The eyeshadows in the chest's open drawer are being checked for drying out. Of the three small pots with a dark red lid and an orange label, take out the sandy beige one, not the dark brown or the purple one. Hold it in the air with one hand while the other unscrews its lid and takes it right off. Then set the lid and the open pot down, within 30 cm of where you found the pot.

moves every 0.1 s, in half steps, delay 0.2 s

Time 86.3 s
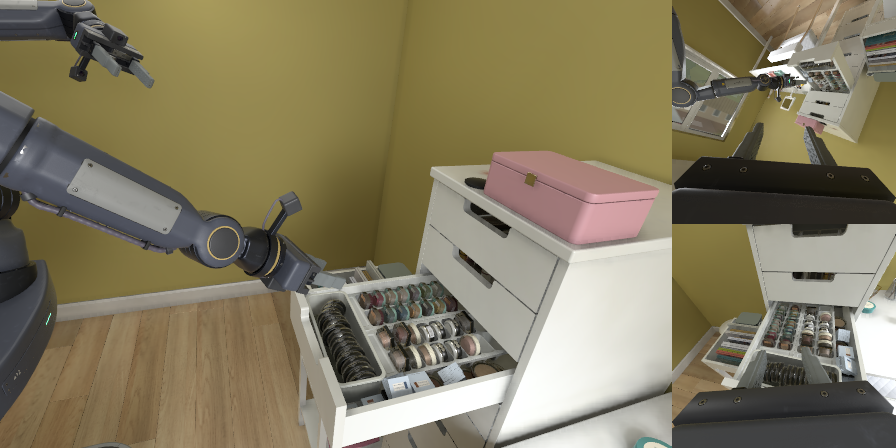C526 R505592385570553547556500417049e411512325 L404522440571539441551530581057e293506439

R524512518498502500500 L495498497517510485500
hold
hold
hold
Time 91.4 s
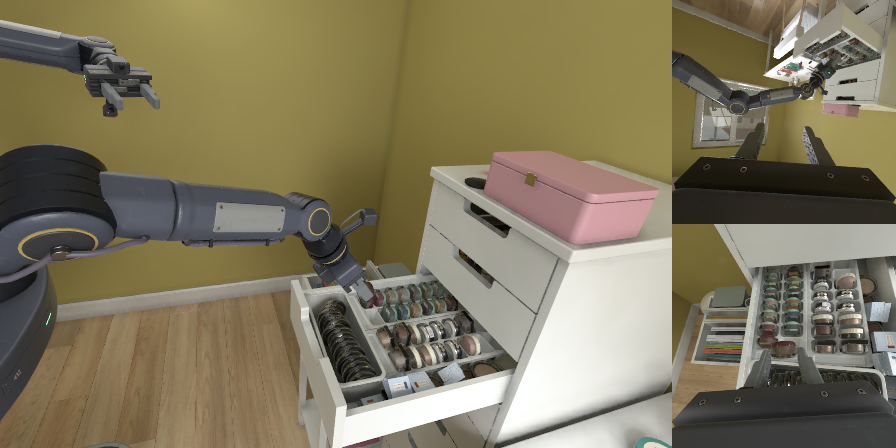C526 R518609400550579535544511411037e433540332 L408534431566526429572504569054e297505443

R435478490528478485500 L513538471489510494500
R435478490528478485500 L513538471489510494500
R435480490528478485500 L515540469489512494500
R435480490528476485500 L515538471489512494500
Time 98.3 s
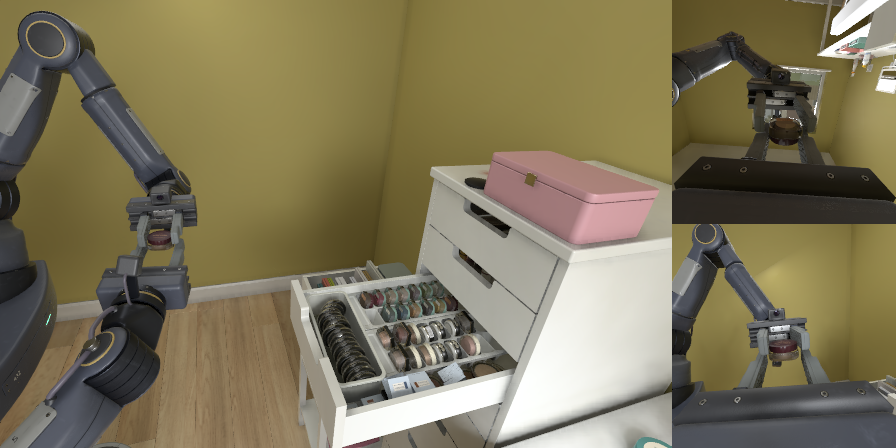C526 R431581386483486598598501518047e410617263 L433575378531500405595500531037e372510438

R496500501500500500490
R496500501500502500490 L498498500500498500500
R498498500500512500490 L500498500500488500500
R500498502500524498500 L502498502500476498500
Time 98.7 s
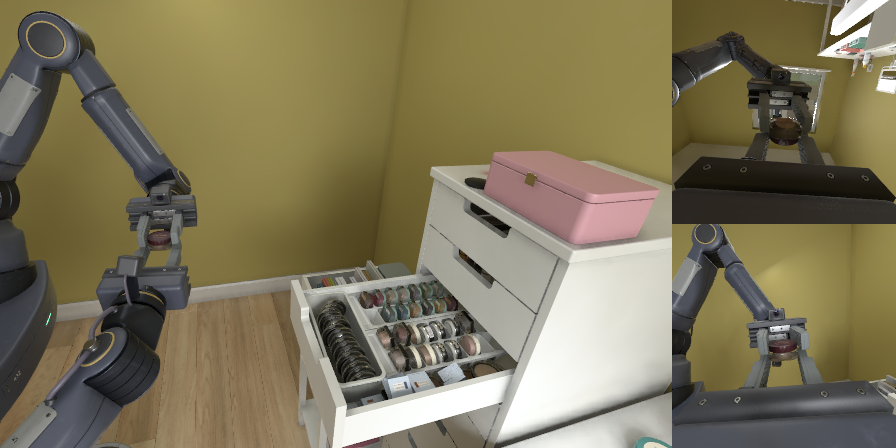C526 R431581386483486598598501517038e409617263 L433575378531500405595500531037e372510438

R502500502500536498500 L505498503500464498500
R502498502500542500500 L505498503500458500500e473480489
R504498501500542500500 L505498503500456500500
R504498501500542500500 L505498503500456500500
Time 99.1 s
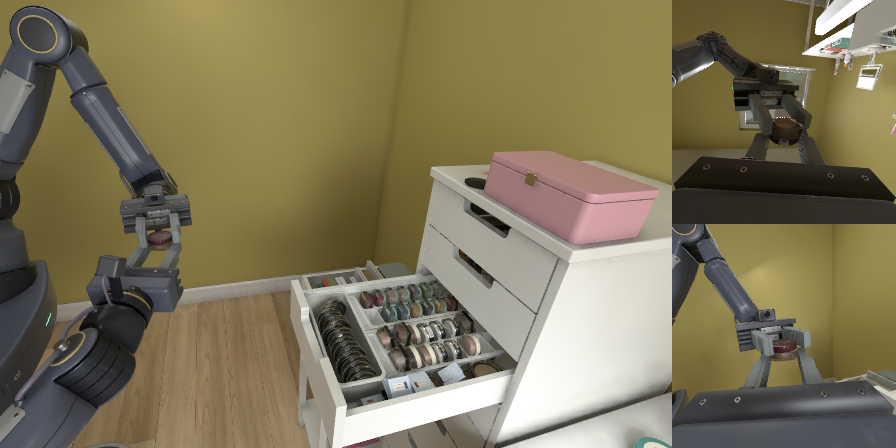C526 R431581386503486599600501497038e406611257 L434575379549500413587500549037e368507437

R504498501500540500500e532372484 L503500504498460500500
R502498502500538498500 L501500504498464500500e490486459
R504500501500526498500 L500500502500476500500e497488454
L498500500
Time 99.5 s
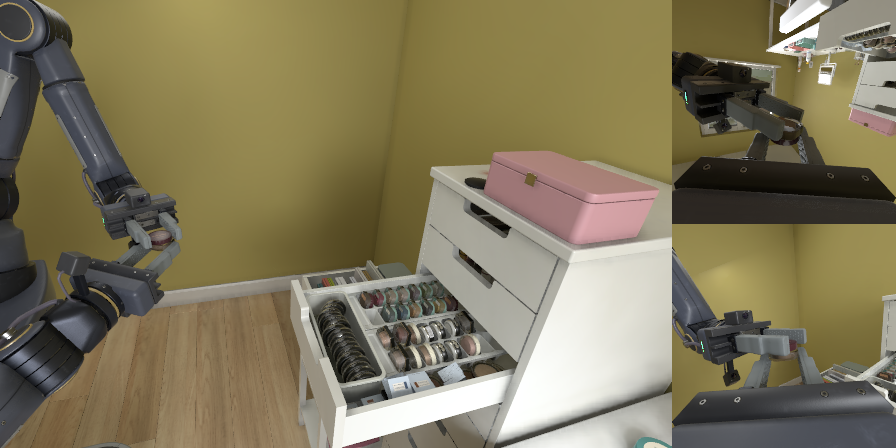C526 R432581386528486595596501472038e409593252 L435575380570500429571499570037e364505435

hold
R500498502
L496500499498500502515
hold
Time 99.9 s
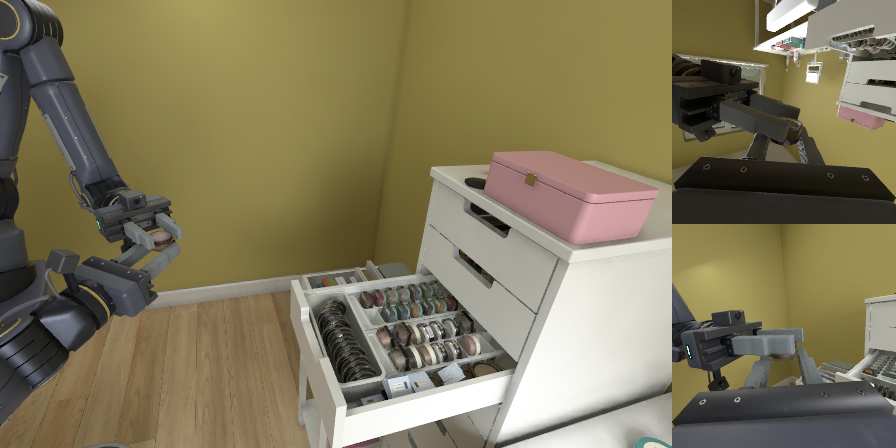C526 R432582386535486593594500465038e413584254 L436575380575500434566499575037e364503429

hold
hold
L496496501500500500500
L493478505502500498500
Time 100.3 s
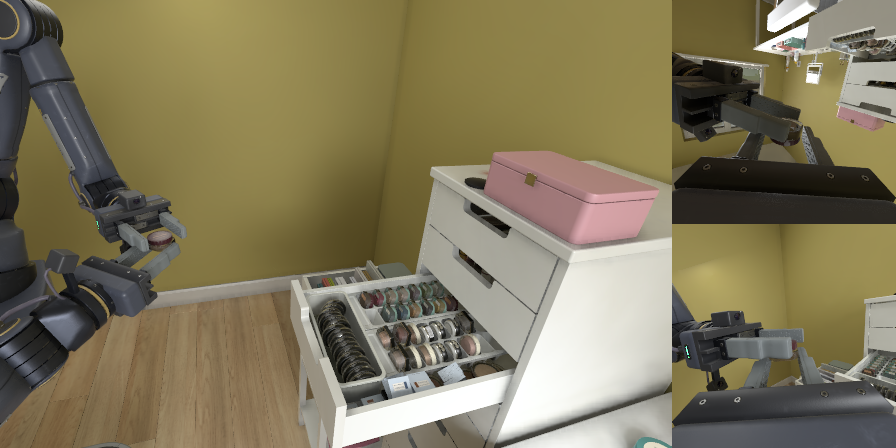C526 R432581386535486593593500464038e413584254 L435576380575500434566500575052e364503429

L489460508506500497500
L487456508514500501500
L487468508522500508500
R498502500497500496500 L489486508527502513500
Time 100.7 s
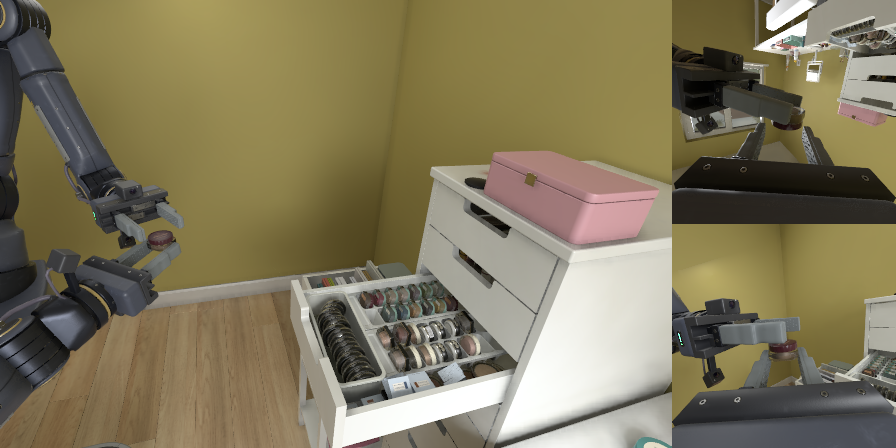C526 R432581386535486593593500464038e413584254 L434570381575501434566497575052e358501430

R498504500493500493500 L491506506532502516500
R500506500490500490500 L493514505534502516500
R498506500490500488500 L493516503532504516500
R498508500487500486500 L493516503532504518500
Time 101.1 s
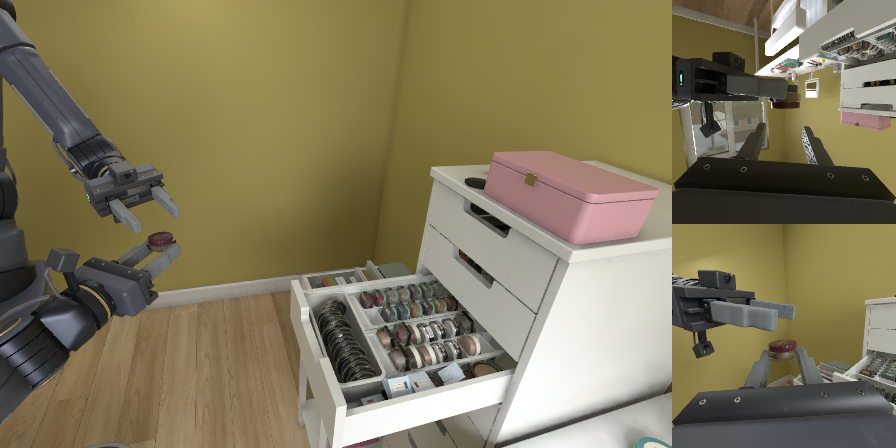C526 R433582386535488593593496464038e413583254 L433569382573522436568488573052e341497434

R498510500487500484500 L491516504532504518500
R498508500487500484500 L491514506530506517500
R498508500487500486500 L493512505528506517500
R500508500487500486500 L493512505528506517500
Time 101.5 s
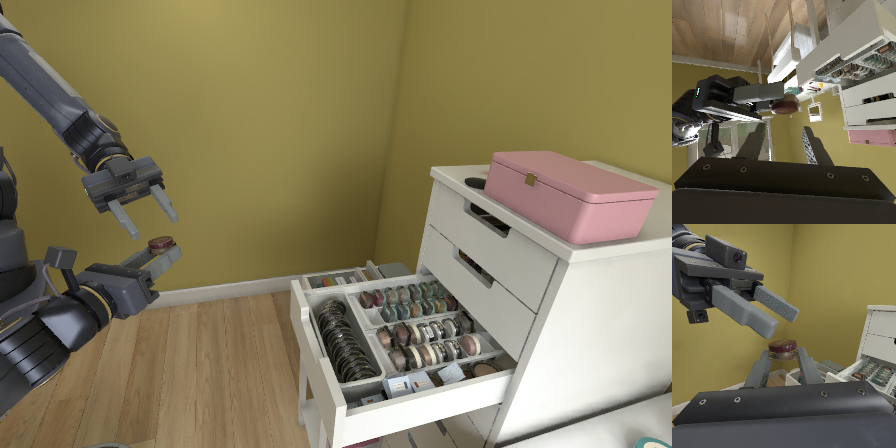C526 R433584386534493594592481466038e413575254 L431572383566548442573480566052e333497436

R500508498489500486500 L491514506528506517500
R498508498487500486500 L489516506530508519500
R498508500487500486500 L489516508530508519500
R500508500487500486500e501474506 L490514510528508521500e510494457
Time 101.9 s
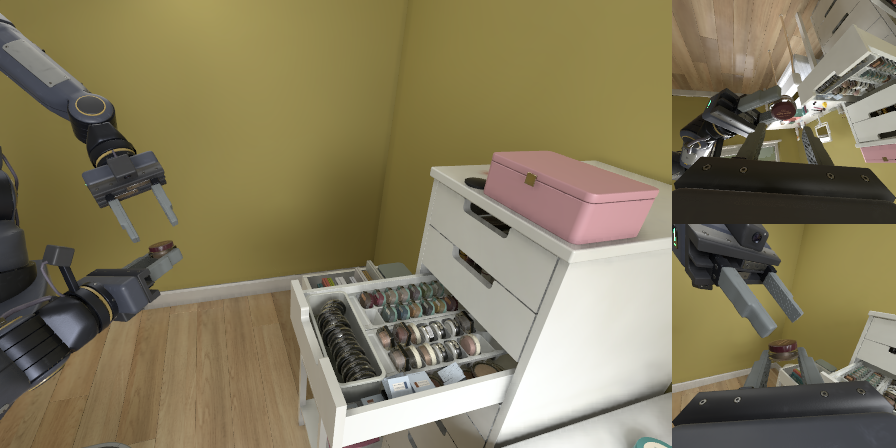C526 R433586386533498594590470468038e413570254 L430575384557564449578477559052e333496434

R500510500487500484500 L487514508528510521500e514494453
R500508498487500486500 L489512506528510519500e515496459
R498506500490500490500 L491510508521508514500e515498469
R498504500495500493500 L493506505523522502500e511500484
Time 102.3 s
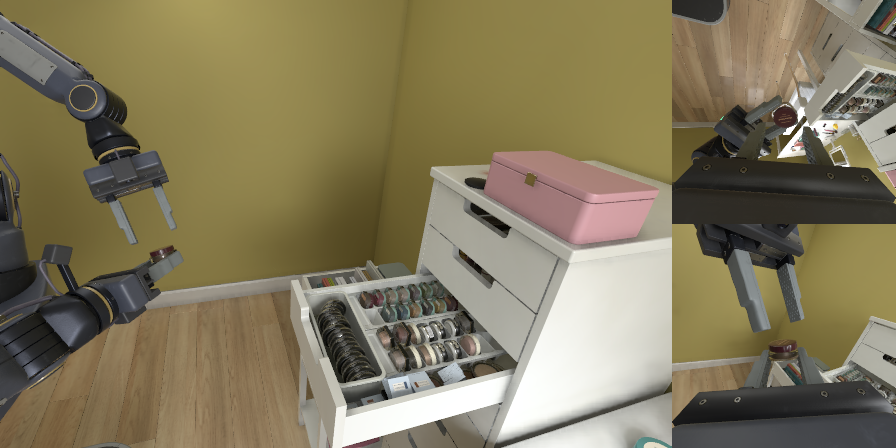C526 R433588386533503594586458471038e413563256 L428578385544581461585478548052e334495426

L494502503530554484500e509500502
L496498501533576471500
L498498502537586467500
L498500500537586467500
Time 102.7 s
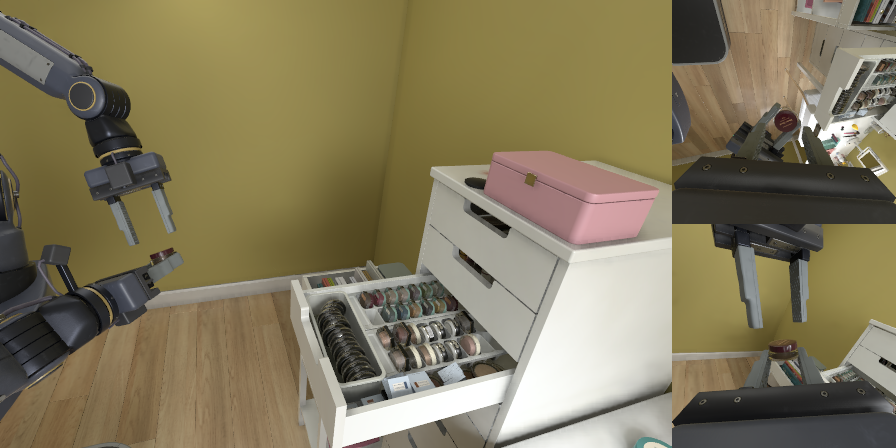C526 R433589385533505594584453473038e413560257 L428579386538587467593464511052e337495424

L498500500537586467500
L496498501535580469500
L496498501530570474500
L498498500521550482500
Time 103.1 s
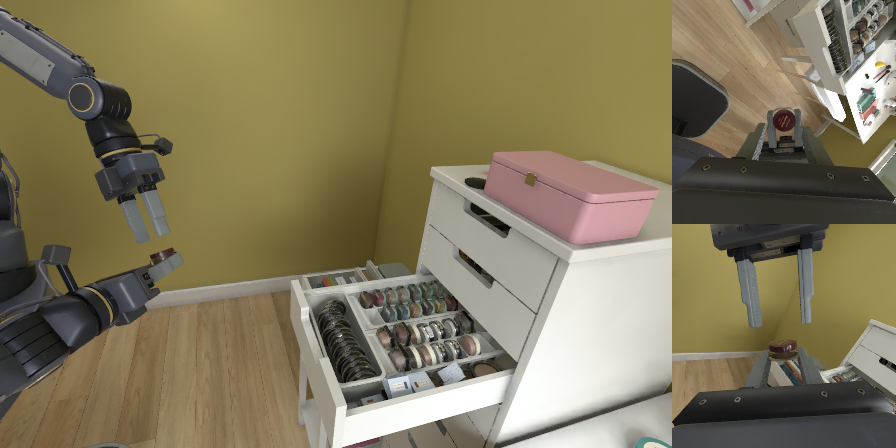C526 R433589385533505594584453473038e413560257 L428579386538587467573450453052e338495427

L498498502510522490500
hold
L496500501500500500500
L498500500
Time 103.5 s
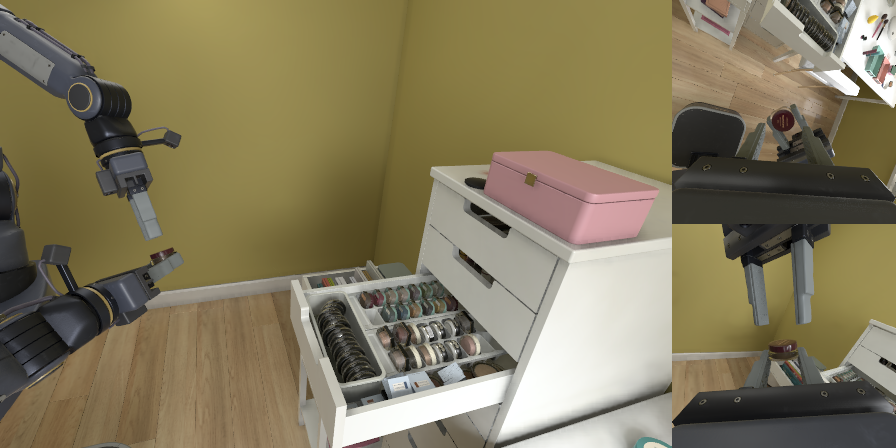C526 R433589385533505594584453473038e413560257 L428579386538587467549451428052e338496429

hold
L500504500498500500497
L504512499
L509520496e519500484
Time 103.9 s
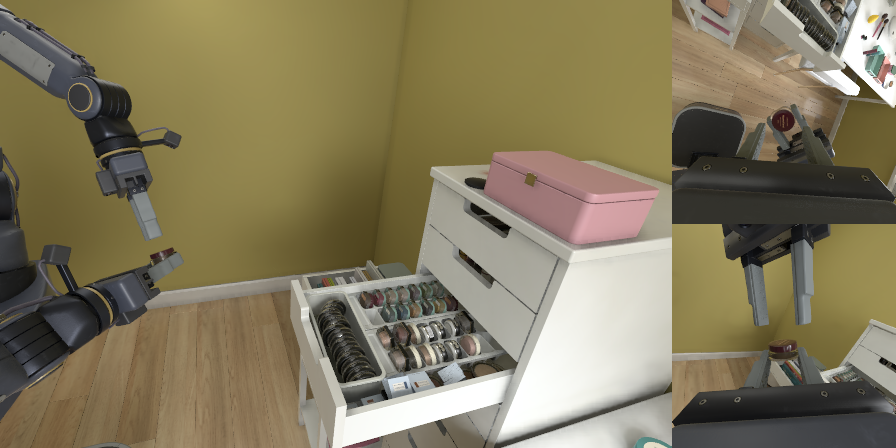C526 R433589385533505594584453473038e413560257 L428579386537587467550451428052e339496429

L511524492498500502495e525502481
L509522492e524502485
L505516495
L502508498
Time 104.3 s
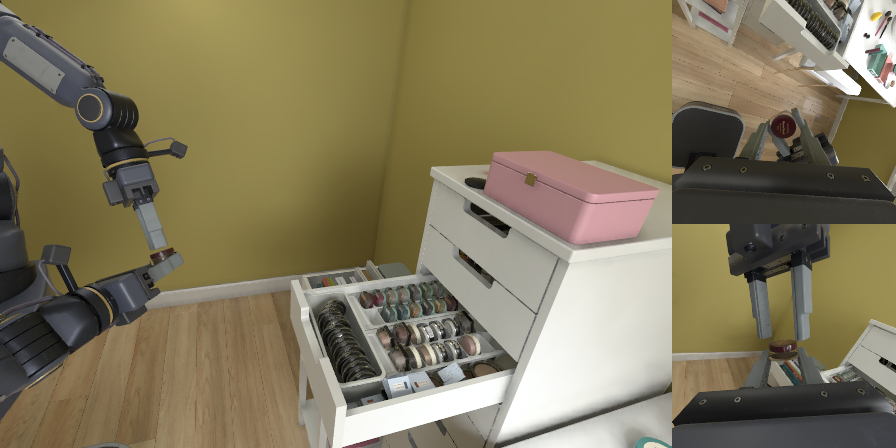C526 R433589385533505594584453473038e413560257 L430584385536587466550451429047e342496427

hold
hold
L496500501500500498460
L496500501500500498460
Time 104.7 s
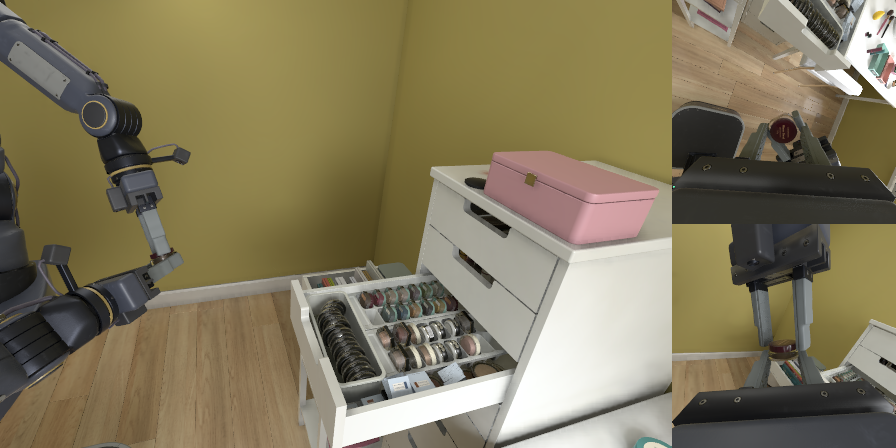C526 R433589385533505594584453473038e413560257 L431585384536587466550451429047e345496426

L498498500500500500460
L498498502
hold
L498498500500500500463
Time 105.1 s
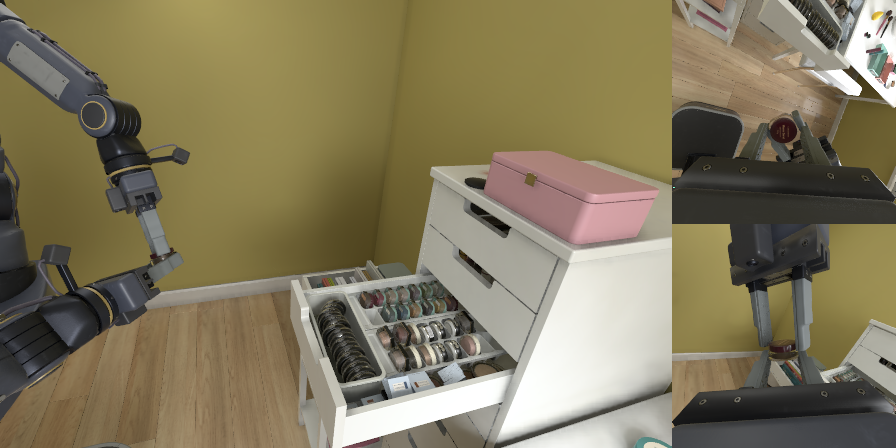C526 R433589385533505594584453473038e413560257 L431585384537587466550451429042e344496426

L498498500498498500500
L498498500491478508500
L498498500481454518500
L498498500471430528500
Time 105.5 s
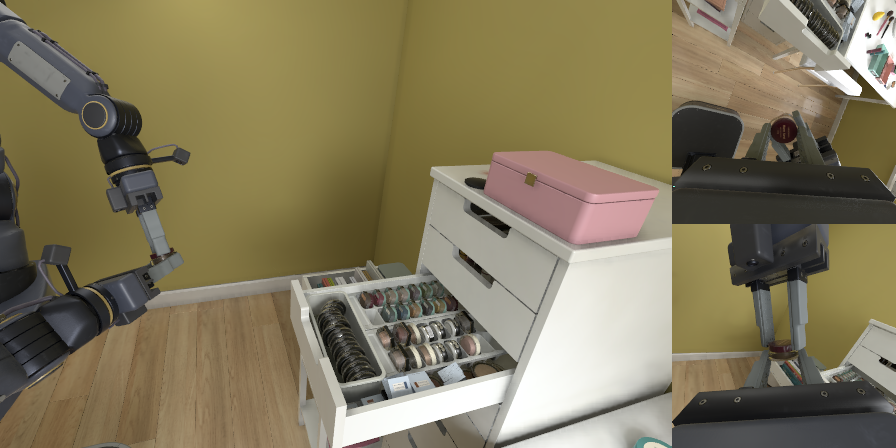C526 R433589385533505594584453473038e413560257 L431585384537587466555450433037e344496425

L498498500463416533500
L496498501462410536500e494496471
L496498501462408538500
L496498501460406538500
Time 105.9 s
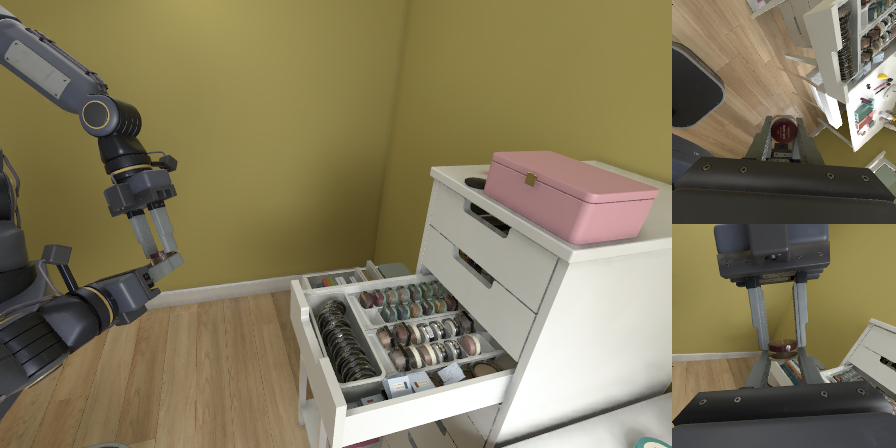C526 R433589385534505594584454472038e413560257 L431585384537586466587455480037e344496423

L496500501460408538500
L496500503461408540500
L496498501461408540500e497500462
L496498501460408538500
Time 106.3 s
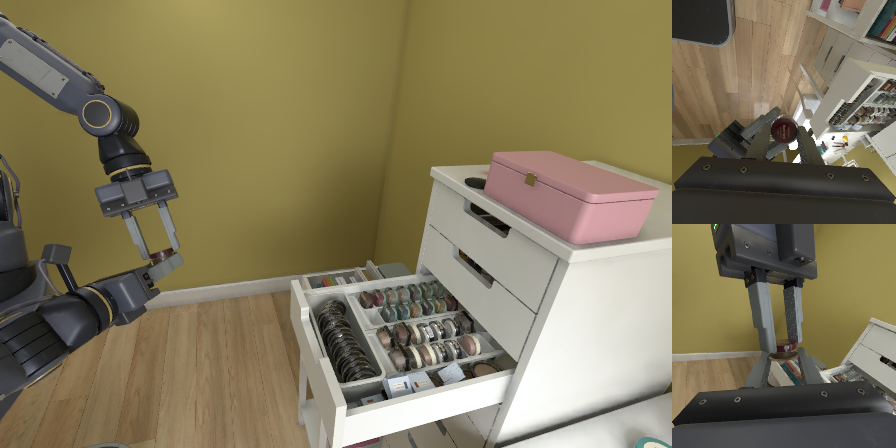C526 R433589385534506594585454473038e413559257 L431585384538586466584483551037e342495417

L496498499460408538500
L496498501460410538500e499502462
L496498501460410536500
L496498501460408536500
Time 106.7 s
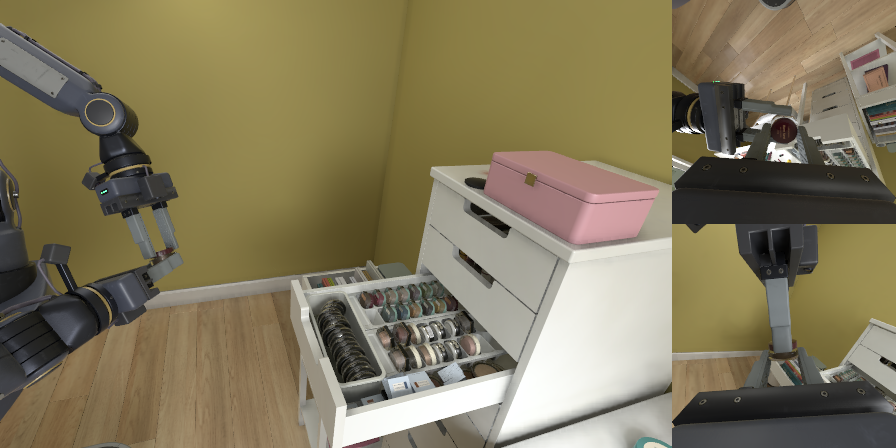C526 R433589385534506594584454473038e413559257 L431585384537587467531522592037e341495410

L496498501458408536500e500506457
L496498499458408536500
L496498499460408536500
L496498499460410536500
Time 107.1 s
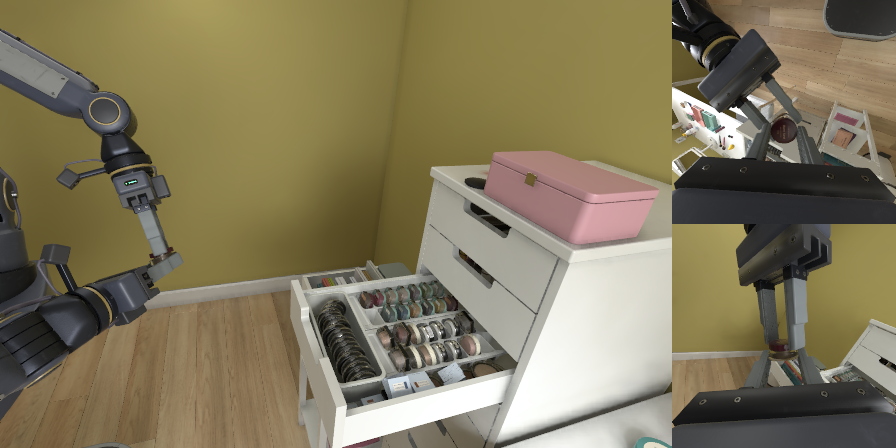C526 R433589385534506594584453473038e413559257 L431585384537587467459547578037e341496400

R498498502500500500500 L496498501458408536500e501514453
L496498501458406536500
L496496501460406536500
L496496501462408536500
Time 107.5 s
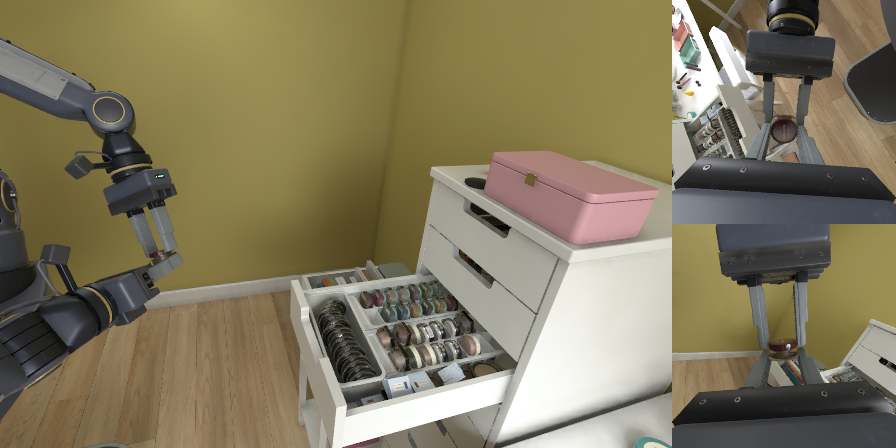C526 R433589385533505594584453473038e413559257 L431585384537587466410542508037e341499388

L496498501460408536500
L496498501460406538500e508520454
L496496501460406538500
L496496501460406536500
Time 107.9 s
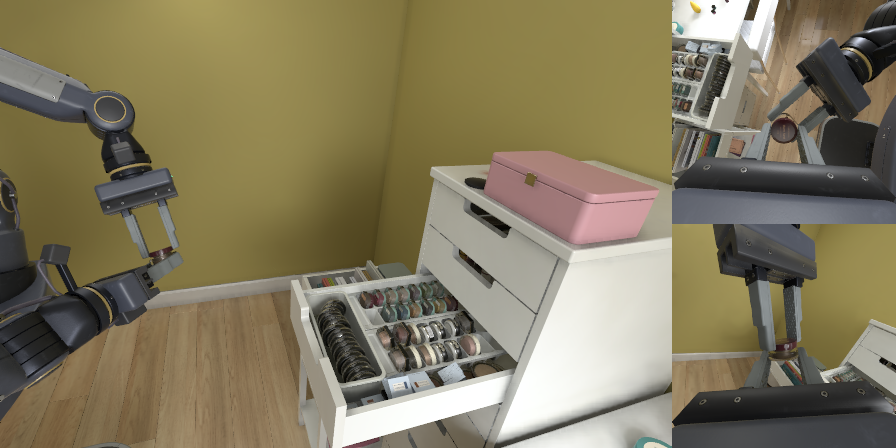C526 R433589385533505594584454473038e413560257 L431585384537587466421510440037e342503379

L496496501462410536500e508522464
L496496503465422531500
L496496503474442523500
L496498503486468513500
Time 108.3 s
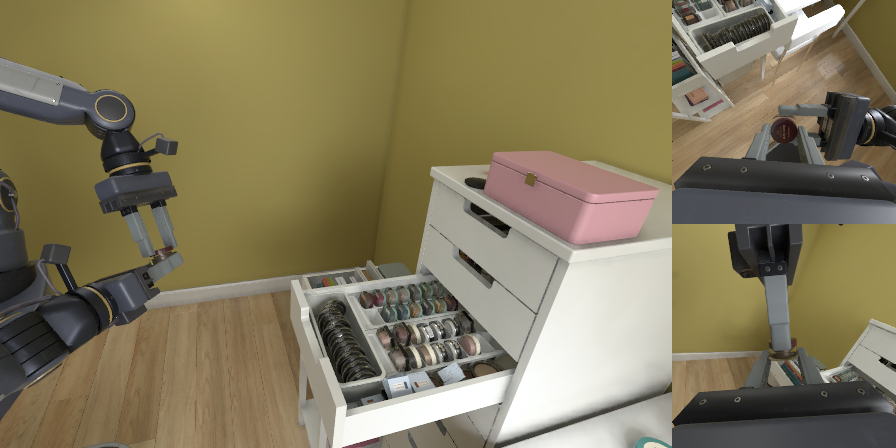C526 R433589385533505594584453473038e413560257 L431584384537587466475474407037e343507371

L498500500495488505500
hold
hold
R496498503 L489482508
